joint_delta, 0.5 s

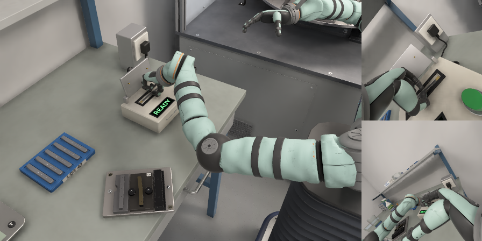R joints 29 77 -7 136 -99 30 -100, 415 -126 266, -7 98 -16, 100 7 -3, 81, tips 13 -10 103, 18 89 104, 3 90 105. L joints 73 27 -46 71 52 -83 70, 688 74 56, 16 2 -99, -99 7 -16, 0, tips 14 -31 90, 15 -48 91, 5 -38 55. Torso joints 226. Camera 191 734 743, 36 -61 -70, -87 -50 0

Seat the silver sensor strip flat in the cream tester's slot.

L500500500500500500500503t500502500i500499500m500500500
